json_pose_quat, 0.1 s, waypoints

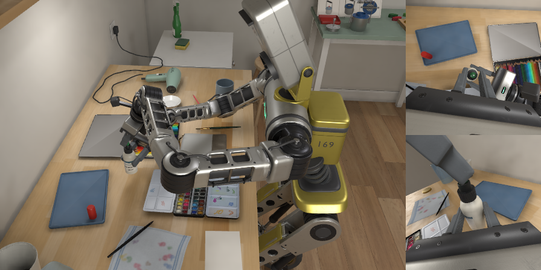R 548 47 101, 46 83 -31, 87 -49 0, 41. L 547 47 188, 47 -12 -88, -24 -97 0, 26. Base. Camera 202 998 944, 8 -80 -60, -99 -10 0
{"right": {"position": [0.548, 0.047, 0.101], "rotation": [0.298, -0.699, -0.410, -0.505], "gripper": 0.041}, "left": {"position": [0.547, 0.047, 0.188], "rotation": [0.031, 0.961, -0.120, 0.246], "gripper": 0.026}, "base": [0.000, 0.000, 0.000]}

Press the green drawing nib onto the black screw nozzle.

{"right": {"position": [0.547, 0.047, 0.102], "rotation": [0.298, -0.698, -0.406, -0.509], "gripper": 0.030}, "left": {"position": [0.541, 0.056, 0.200], "rotation": [0.030, 0.961, -0.120, 0.247]}, "base": [0.000, 0.000, 0.001]}
